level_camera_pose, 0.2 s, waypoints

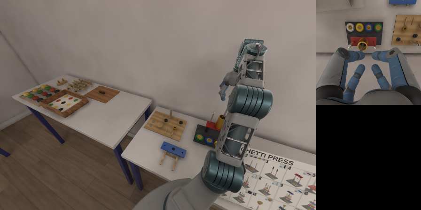R 396 402 549, 0 100 0, -34 0 94, 32, tips 0 -26 157, 25 0 157, 0 25 157, -26 0 157. Base. Camera 761, 0 64 77, 100 0 0
R599601387500600500466500594032t500500500i500500500m500500500r500500500 B500500500

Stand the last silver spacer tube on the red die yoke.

R587603394500600500465500594032i499500500
